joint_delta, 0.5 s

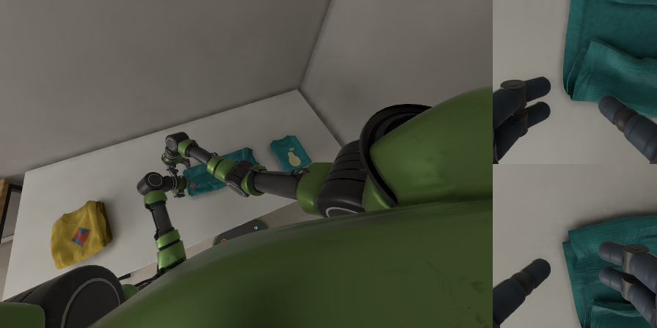R joints -33 32 55 34 -66 121, 557 161 61, -4 -2 -100, -8 -100 2, 40, tips 0 -29 146, 12 28 146, -12 27 146. L joints 2 -8 108 41 -96 95, 423 161 61, 4 -1 -100, 3 -100 1, 39, tips 0 28 145, 12 -28 147, -12 -28 147. Torso joints 677. Base. Camera 90 -23 881, 39 -17 -90, -39 -92 0

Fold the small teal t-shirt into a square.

R492525407490534467501t500500500i500500500m500500500 L503491450515550454501t500500500i500500500m500500500 B500500500
